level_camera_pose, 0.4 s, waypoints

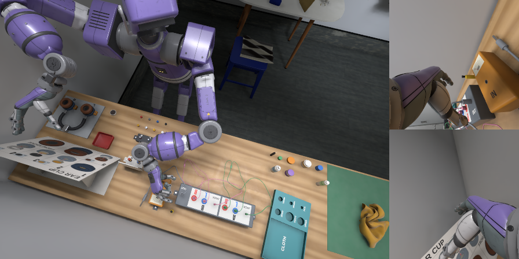R -489 574 228, 7 63 -78, -98 -12 -18, 96, tips 15 -12 123, 21 106 124, 4 106 125, -13 107 122. L -61 850 61, 74 65 -19, 11 15 98, 57, tips 17 2 124, 15 -97 125, 6 -43 74, -10 -40 66. Base. Camera 961, 4 92 38, 100 -5 0
R378644307507563422402488482096t500500500i500500500m500500500r500500500 L485713265574565481511515598057t500500500i500500500m500500500r500500500 B500500500

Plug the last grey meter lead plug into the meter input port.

R378643307 L473708265549587498477515596059t498502501
